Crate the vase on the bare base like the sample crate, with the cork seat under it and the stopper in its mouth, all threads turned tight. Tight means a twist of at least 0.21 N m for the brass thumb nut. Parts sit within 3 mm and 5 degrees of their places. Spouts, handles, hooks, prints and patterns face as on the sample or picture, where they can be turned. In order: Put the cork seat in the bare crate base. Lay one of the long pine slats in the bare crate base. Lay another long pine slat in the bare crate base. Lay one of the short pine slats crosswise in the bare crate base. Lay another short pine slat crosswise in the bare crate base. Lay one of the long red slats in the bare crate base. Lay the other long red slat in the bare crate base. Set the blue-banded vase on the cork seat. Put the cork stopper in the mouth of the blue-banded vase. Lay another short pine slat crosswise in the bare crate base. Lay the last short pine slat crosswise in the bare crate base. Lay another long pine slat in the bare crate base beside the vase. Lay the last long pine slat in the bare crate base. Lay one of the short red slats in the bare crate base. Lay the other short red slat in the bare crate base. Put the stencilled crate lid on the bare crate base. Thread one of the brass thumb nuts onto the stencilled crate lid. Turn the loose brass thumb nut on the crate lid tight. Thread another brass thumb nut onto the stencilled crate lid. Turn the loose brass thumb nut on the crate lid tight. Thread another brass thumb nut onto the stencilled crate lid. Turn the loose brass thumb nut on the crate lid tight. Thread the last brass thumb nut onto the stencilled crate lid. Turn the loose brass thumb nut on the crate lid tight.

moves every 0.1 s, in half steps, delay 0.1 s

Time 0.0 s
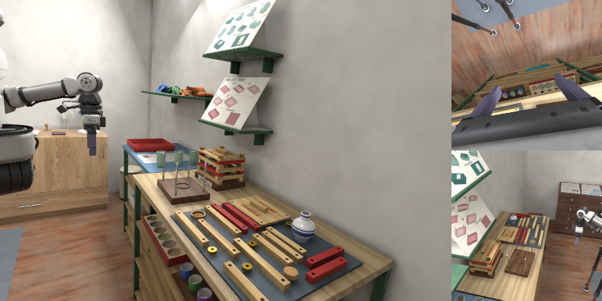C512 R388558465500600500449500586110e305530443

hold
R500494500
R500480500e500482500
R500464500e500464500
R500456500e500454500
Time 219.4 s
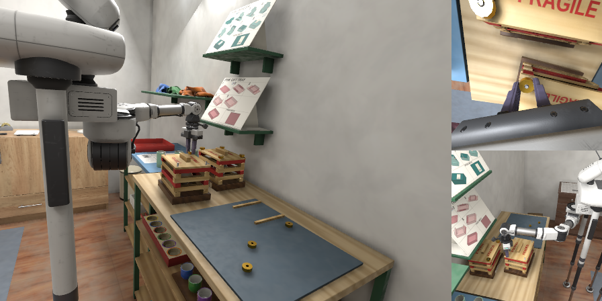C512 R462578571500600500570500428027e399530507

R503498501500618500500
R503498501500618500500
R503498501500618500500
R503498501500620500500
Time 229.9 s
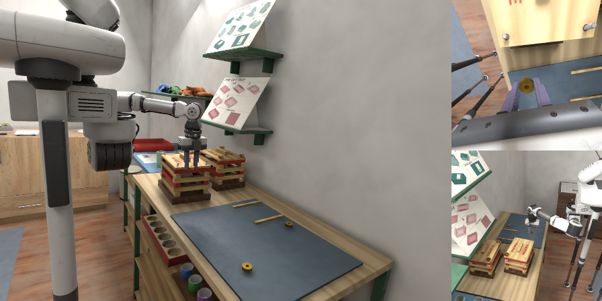C512 R471575496501600501577499564029e380517495

R441474559500430500500
R448488551500440500500
R465508535501460502500
R484520518501478502500
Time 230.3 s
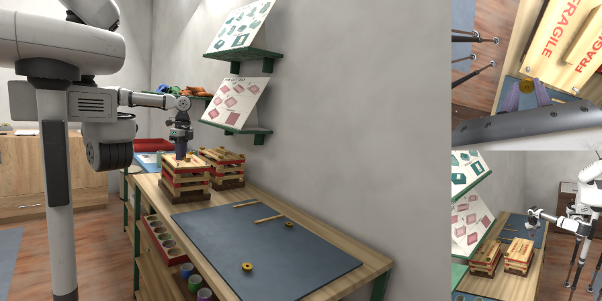C512 R459570509501600500536500593029e370513487

R494516507
R498506501500498500500
hold
hold
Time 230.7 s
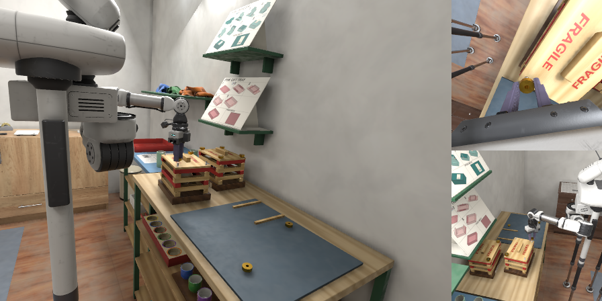C512 R457572511500600500526500596029e369513486

R500504500
R500508500
R500512500
R500514500
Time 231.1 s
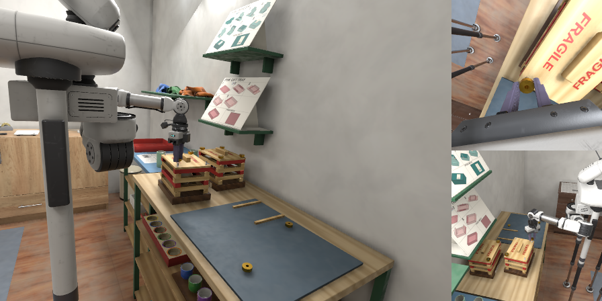C512 R457573511500600500527500596029e369514486

R500514500
R500512500
R500512500
R500512500500504500500
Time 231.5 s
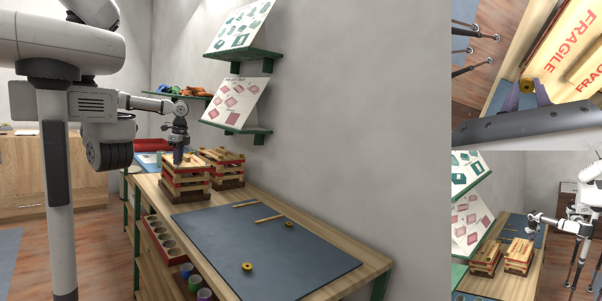C512 R457576511500600500527500596029e369515487

R500508500500528500500
R500502500500556500500e495528509
R500502500500586500500
R500502500500608500500
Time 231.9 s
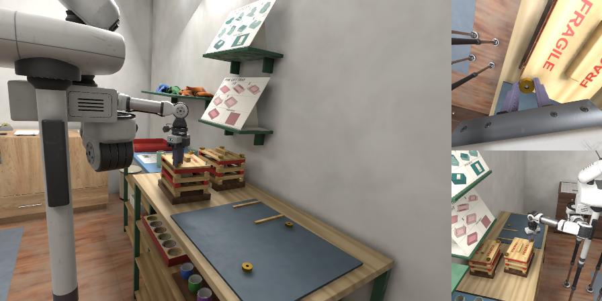C512 R457577511500600500545500590029e369518487

R500502500502618499500
R500502500500620500500
R501502502500620500500
R501502502500620500500
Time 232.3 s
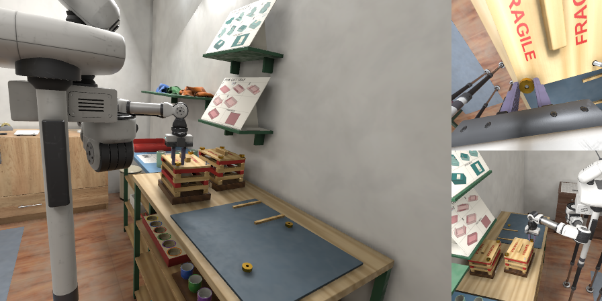C512 R457577511500600500595500531029e368525490

R501502502500618500500e503540512
R501502502500618500500
R501502502500620500500e499510503
R501502502502620499500e499496498
